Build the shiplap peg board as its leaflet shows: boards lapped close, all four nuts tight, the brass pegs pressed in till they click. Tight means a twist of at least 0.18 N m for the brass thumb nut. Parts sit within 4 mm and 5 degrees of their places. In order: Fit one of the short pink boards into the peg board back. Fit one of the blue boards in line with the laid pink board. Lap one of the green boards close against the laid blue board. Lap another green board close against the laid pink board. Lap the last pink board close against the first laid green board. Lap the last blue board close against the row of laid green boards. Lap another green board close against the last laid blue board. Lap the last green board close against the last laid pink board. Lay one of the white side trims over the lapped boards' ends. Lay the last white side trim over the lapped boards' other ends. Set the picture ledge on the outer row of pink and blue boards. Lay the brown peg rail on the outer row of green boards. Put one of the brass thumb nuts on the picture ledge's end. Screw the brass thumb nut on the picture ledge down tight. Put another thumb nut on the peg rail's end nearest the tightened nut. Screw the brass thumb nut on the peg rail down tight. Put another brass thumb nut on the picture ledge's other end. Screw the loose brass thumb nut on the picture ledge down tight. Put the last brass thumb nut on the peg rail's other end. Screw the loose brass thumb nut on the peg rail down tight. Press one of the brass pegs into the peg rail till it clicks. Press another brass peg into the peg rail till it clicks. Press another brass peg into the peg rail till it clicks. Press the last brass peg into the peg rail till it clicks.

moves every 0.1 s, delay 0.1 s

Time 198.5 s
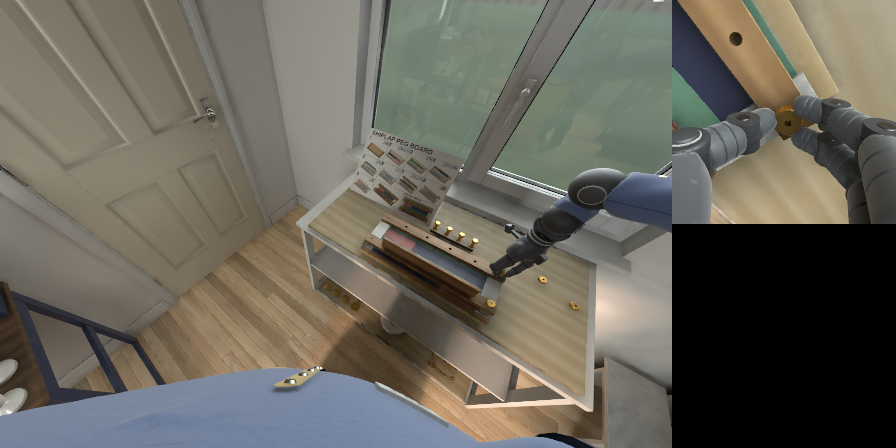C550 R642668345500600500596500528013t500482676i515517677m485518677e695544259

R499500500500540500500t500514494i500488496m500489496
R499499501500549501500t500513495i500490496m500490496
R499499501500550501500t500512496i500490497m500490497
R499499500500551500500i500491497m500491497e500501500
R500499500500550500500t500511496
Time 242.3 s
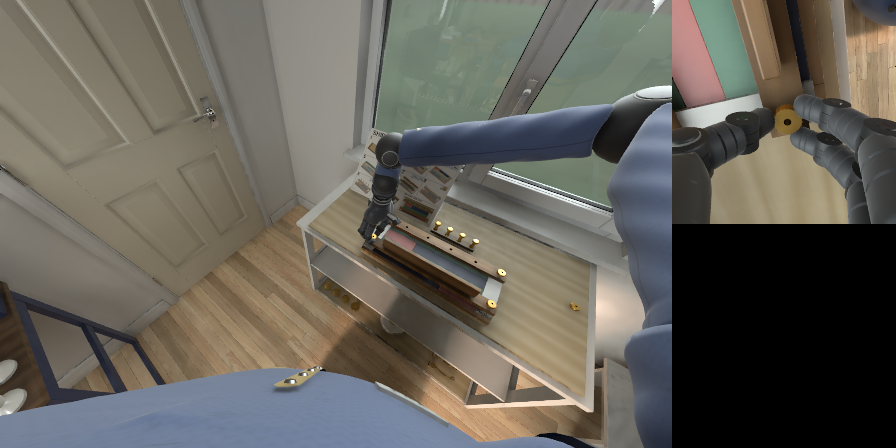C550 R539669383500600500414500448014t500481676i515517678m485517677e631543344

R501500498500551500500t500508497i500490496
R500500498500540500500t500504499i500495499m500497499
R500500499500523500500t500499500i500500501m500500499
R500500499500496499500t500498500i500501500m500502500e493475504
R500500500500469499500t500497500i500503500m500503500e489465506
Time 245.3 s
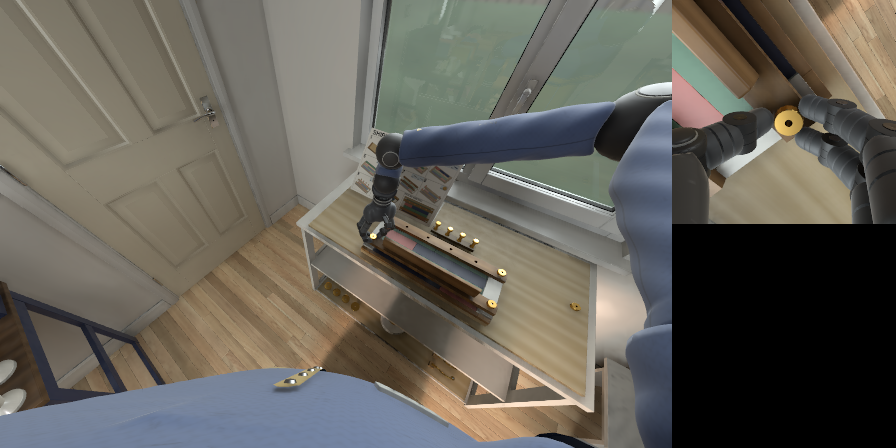C550 R539669382500600499403499474021t500478676i515522678m485522677e631542344

R498498501501450500500t500497500i500501500
R498499500500449500500i500501500m500500501e494486502
R498498500500449500500t500503501i500495500m500498501
R497498500501450500500t500503501i500495500m500497501
R497499500501451500500t500504500m500496500e490484503
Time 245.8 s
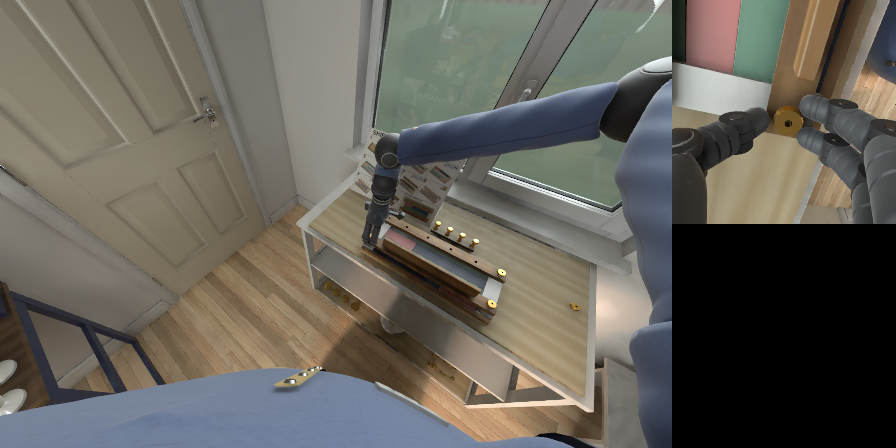C550 R539669383500600499462499407023t500477676i515521678m485523678e627534346

R498499500500463500500t500505500i500501500m500495500
R498498499500480500500t500505500i500501500m500495500
R499498499500507500500t500505500m500501500
R500499499500533500500t500503498i500496499m500498499
R501499499500547500500t500507496i500492497m500494497
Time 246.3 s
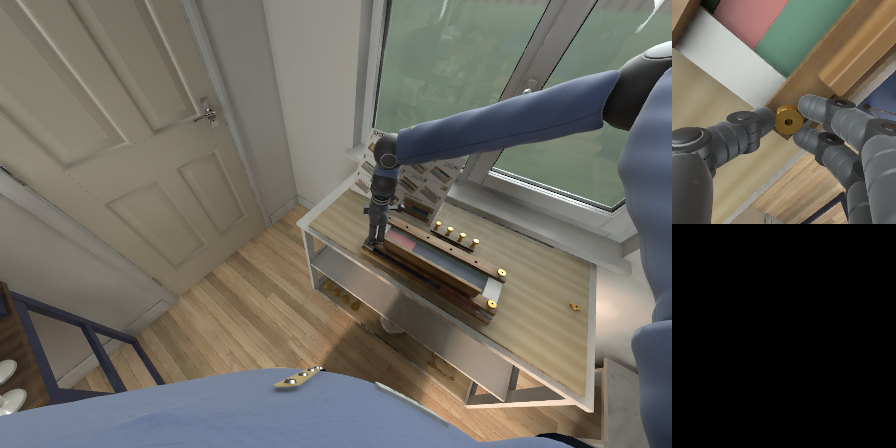C550 R538669383500600500493500400017t500481677i515521678m485520678e625529346

R501499498500551500500t500511495i500489497m500490497e509516497
R501499498500551500500i500491497m500492497
R501498498500551500500
R501499498499551500500i500491497e508517497
R501499498499550500500
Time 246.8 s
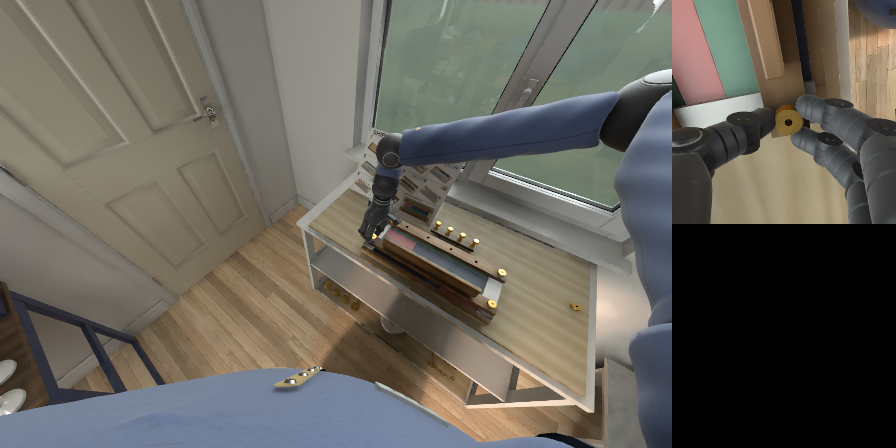C550 R539669383499600500416499446014t500482676i515519678m485517677e630538345

R500499497500550499500
R500499497500542499500t500505498i500496499m500496499e505514498
R499498498500527500500t500499500i500499500m500499500
R499499499500502500500t500498500i500501500m500501500
R499499500500473499500t500497500i500502500m500503500e497492502
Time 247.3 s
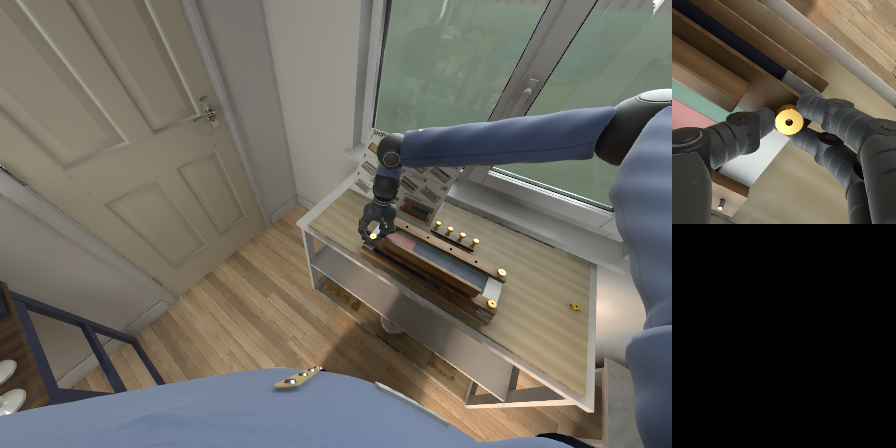C550 R539669382499600500401499511016t500481676i515520678m485518678e632544343

R498499500500455499500t500496500i500504500m500504500
R498499500500449500500e493485503
R498498501500448500500m500503500
R498498502501449500500t500497500i500500499m500501500
R497499500501449500500t500500501i500498499e494487502
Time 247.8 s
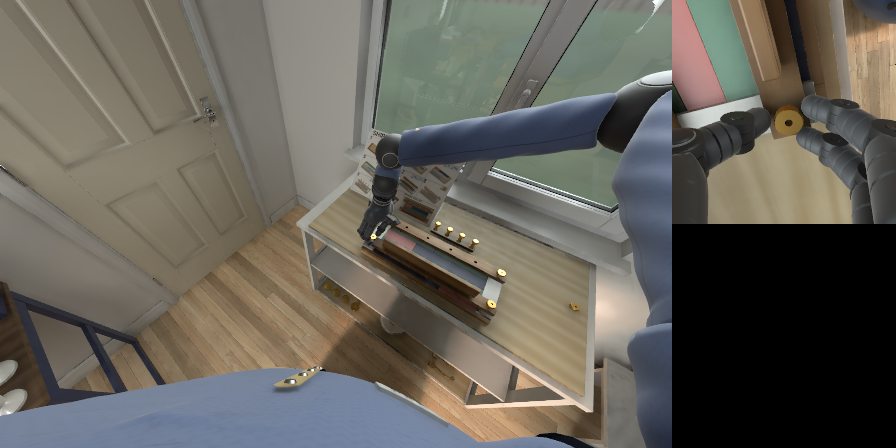C550 R539669383500600500424500435024t500477676i515524678m485523678e629538345

R497498500500450500500t500504500i500495500m500496500
R497498499500450499500
R497498500501455500500t500505500m500496501e492485502
R498499500500469500500t500505500i500499500m500496500
R498498499500489500500t500501500i500499500m500499500
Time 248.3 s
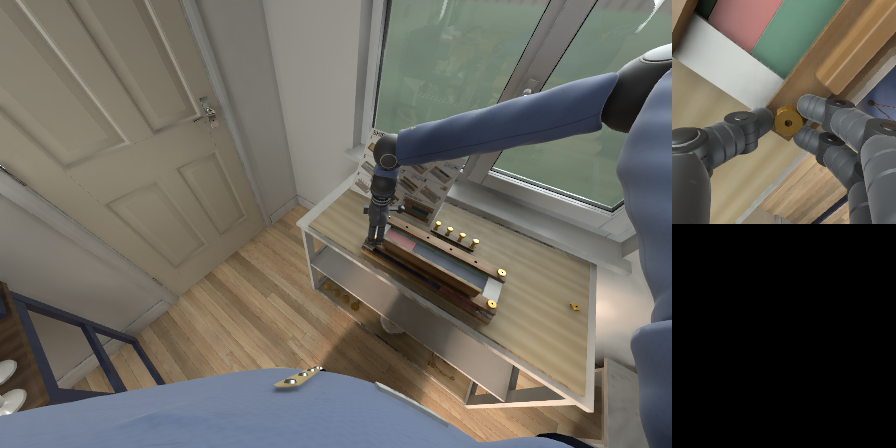C550 R538669383500600500499500400018t500480677i515521678m485520678e625530346

R500499499500518500500t500504498i500495498m500497498
R501499499500540500500t500508496i500491497m500494497
R502499499500550500500t500511495i500490496m500492497e510518497
R501499499500551500500i500491497
R501498498500551500500t500511496m500492498
